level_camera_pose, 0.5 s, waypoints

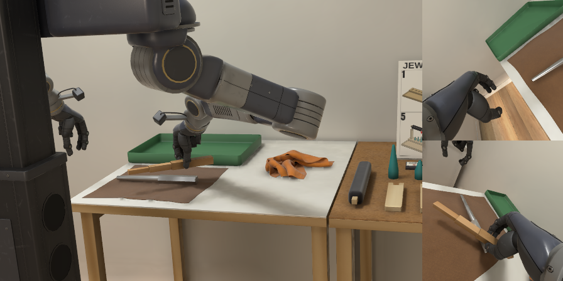R -101 428 1550, -7 98 19, -33 -20 92, 15, tips 15 29 124, 24 59 125, 6 59 126, -11 42 56, -22 42 51. L -409 399 1652, 0 100 0, -33 0 -94, 43, tips 15 -18 124, 24 -76 125, 6 -76 125, -10 -40 66, -21 -39 60. Base. Camera 1281, -2 24 97, 100 7 0
R475607638493598519467480592015t500500500i500500500m500500500r500500500l500500500 L398600663500600500467500406043t500500500i500500500m500500500r500500500l500500500 B500500500

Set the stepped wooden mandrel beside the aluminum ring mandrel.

R465609637501598520503479598000t502520494i498492497m499491496l501499501 Li500501500r500500499
